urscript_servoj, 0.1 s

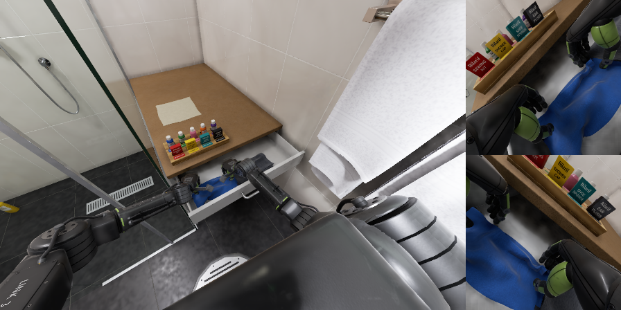R joints 11 16 -16 84 17 -51 6, 512 -200 727, 4 4 -100, 99 15 5, 34, tips 15 23 124, 21 71 126, 4 71 125, -12 71 122, -27 74 109. L joints 56 12 -102 72 14 -44 83, 511 -31 729, 7 -7 -100, -95 31 -9, 33, tips 15 -22 124, 21 -71 125, 4 -71 125, -13 -71 122, -28 -73 109. Torso joints 474. Base. Head -25 50. Camera 93 -34 1438, 58 -27 -77, -42 -91 0
servoj([0.1849, 0.2828, -0.2803, 1.4730, 0.2881, -0.8830, 0.1062]) # right
rq_move(166) # right
set_thumb([0.015, 0.023, 0.124]) # right
set_index([0.021, 0.071, 0.126]) # right
set_middle([0.004, 0.071, 0.125]) # right
set_ring([-0.012, 0.071, 0.122]) # right
set_little([-0.027, 0.074, 0.109]) # right
servoj([0.9762, 0.2133, -1.7802, 1.2594, 0.2424, -0.7685, 1.4428]) # left
rq_move(166) # left
set_thumb([0.015, -0.022, 0.124]) # left
set_index([0.021, -0.071, 0.125]) # left
set_middle([0.004, -0.071, 0.125]) # left
set_ring([-0.013, -0.071, 0.122]) # left
set_little([-0.028, -0.073, 0.109]) # left
set_torso([0.474])
set_base([0.000, 0.000, 0.0000])
set_head([-0.4370, 0.8721])

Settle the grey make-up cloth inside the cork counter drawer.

servoj([0.1851, 0.2776, -0.2827, 1.4536, 0.2843, -0.8629, 0.1037]) # right
set_thumb([0.015, 0.022, 0.124]) # right
servoj([0.9659, 0.2071, -1.7780, 1.2399, 0.2325, -0.7572, 1.4439]) # left
set_little([-0.028, -0.074, 0.109]) # left
set_base([0.000, 0.000, -0.0001])
set_head([-0.4398, 0.8716])
